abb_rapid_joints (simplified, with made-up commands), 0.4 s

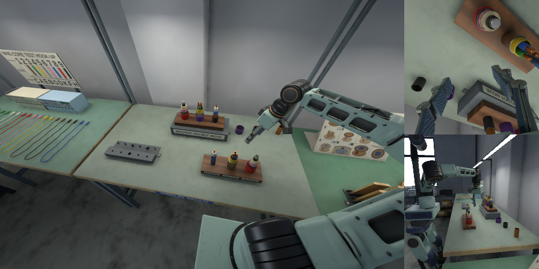R joints 71 70 98 116 -67 74 -4, 481 -27 1051, 15 18 -97, -76 65 0, 81. Torso joints 418. Base. Head 10 48. Camera -2 149 1553, 66 12 -74, 17 -98 0
MoveAbsJ [71.2,70.0,98.1,115.8,-67.3,74.5,-4.2], v10, fine, tool0;
g_MoveTo 80.7;
Set_torso [418.1];
Set_base [0.0,0.0,0.0];
Set_head [10.1,47.9];

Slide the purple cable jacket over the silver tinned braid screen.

MoveAbsJ [51.9,71.6,87.0,94.9,-71.0,78.2,-7.8], v300, fine, tool0;
Set_torso [419.2];
Set_base [-0.1,0.2,0.0];
Set_head [10.2,47.8];
